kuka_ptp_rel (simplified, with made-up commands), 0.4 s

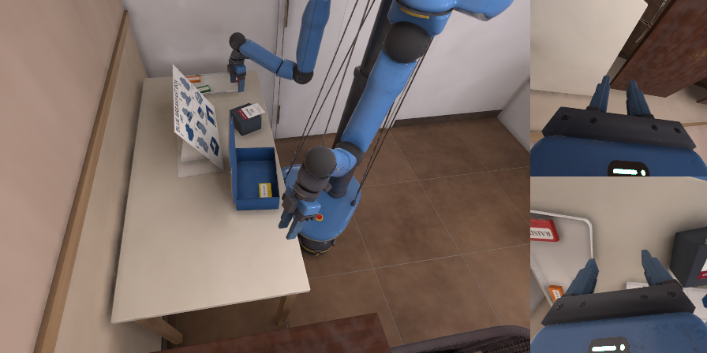R joints 47 -5 116 2 -108 -48, 312 -448 93, 6 -1 -100, -4 100 -2, 77. L joints 25 20 116 0 -108 -27, 540 431 272, 41 19 -89, -1 98 20, 32. Torso joints 715. Base. Camera 776 711 1002, -29 -52 -80, -89 46 3

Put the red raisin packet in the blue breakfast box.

R: PTP_REL {A1 11.56, A2 8.69, A3 -12.40, A4 -0.85, A5 1.91, A6 -3.35}
